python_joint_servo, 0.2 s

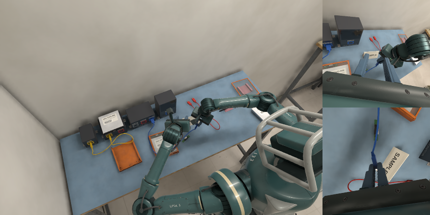R joints 79 3 -84 79 -105 87 -50, 473 75 93, 9 9 -99, 82 56 13, 8. L joints 48 70 -29 129 -95 61 26, 452 200 275, 58 -55 -60, -53 -82 24, 37. Torso joints 417. Base. Camera -18 480 1196, 52 -19 -83, -40 -92 -4
right.servo_j([1.382, 0.061, -1.461, 1.381, -1.839, 1.516, -0.871])
right.gripper.move(0.008)
left.servo_j([0.834, 1.227, -0.512, 2.247, -1.663, 1.067, 0.455])
left.gripper.move(0.037)
torso.move(0.417)
base.move(0.000, 0.000, 0.000)

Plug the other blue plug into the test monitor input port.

right.servo_j([1.425, 0.167, -1.409, 1.552, -1.860, 1.470, -0.875])
right.gripper.move(0.000)
left.servo_j([0.963, 1.124, -0.502, 2.207, -1.524, 1.198, 0.559])
base.move(0.000, 0.000, -0.001)
